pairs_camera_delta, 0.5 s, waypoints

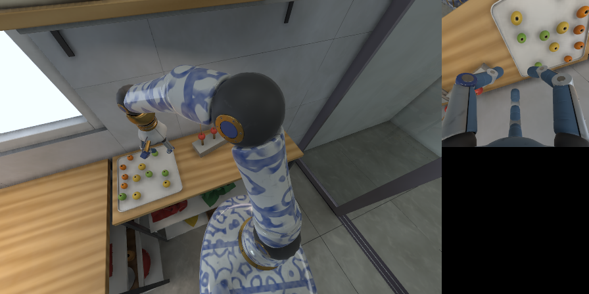R -229 -1 630, -3 47 88, -85 -48 22, 48, tips 0 -32 147, 28 16 147, -28 16 147. Base. Camera 698, 0 -58 -81

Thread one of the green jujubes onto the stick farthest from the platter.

position x=-26 y=+96 z=+79 rotation rx=-6.9 ry=-9.8 rz=-19.6 grip=+1 thumb thumb_x=+0 thumb_y=+1 thumb_z=+0 index index_x=+0 index_y=+0 index_z=+0 middle middle_x=+0 middle_y=+1 middle_z=+0 | base forward=+0 left=+0 turn_left=+0.0
